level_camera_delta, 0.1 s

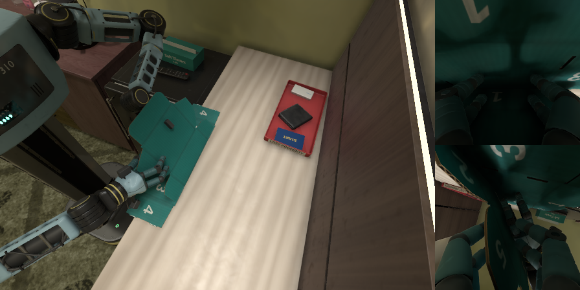R -157 584 305, 56 28 78, -82 30 48, 28, tips 18 -24 132, 19 20 131, -19 20 131, -19 -20 131. L -97 646 403, 58 78 -24, 38 0 93, 67, tips 18 41 131, 19 -43 131, -19 -42 131, -19 41 131. Base. Camera 1534, 4 84 54, 100 -4 0

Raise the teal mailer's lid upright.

R531487489504501505491t501509497i500500500m500500500r500500500 L501507499501499501499t501499500i500500501m500500500r500500500 B500500500
